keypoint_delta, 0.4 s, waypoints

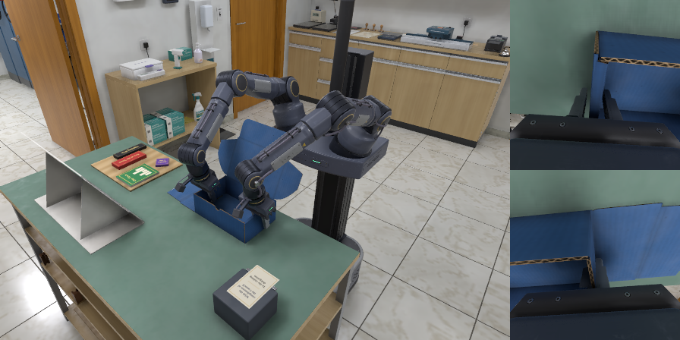R -154 751 1010, 21 95 24, -76 0 65, 3. L 27 742 865, 18 96 20, -76 0 65, 27. Base. Camera 770, 0 53 85, 100 0 0

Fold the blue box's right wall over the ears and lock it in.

R501510501500498509507498503 L500501499512500490489500510 B500500500
